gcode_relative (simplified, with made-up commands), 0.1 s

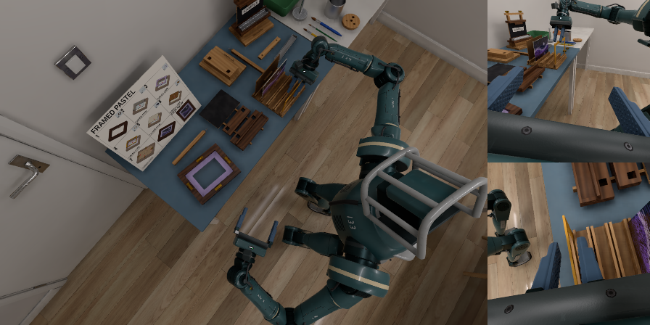R 420 -427 150, 20 58 -79, 94 -33 0, 22. L 398 134 225, -6 -100 -7, -98 8 -20, 110. Base. Camera 449 179 1154, 7 -23 -97, -95 -31 0

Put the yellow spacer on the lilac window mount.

T1 G91 G1 X-0.3 Y-0.2 Z-3.8
